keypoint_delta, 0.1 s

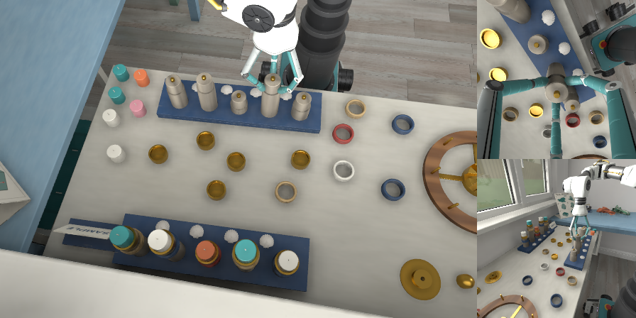R 59 644 451, 2 100 1, 92 -2 39, 30, tips 0 -21 198, 19 10 198, -20 10 198. Base. Camera 779, -2 92 38, 100 3 0

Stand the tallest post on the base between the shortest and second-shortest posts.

R500501500513500505486500494t500510497i485491495m515491495 B500500500
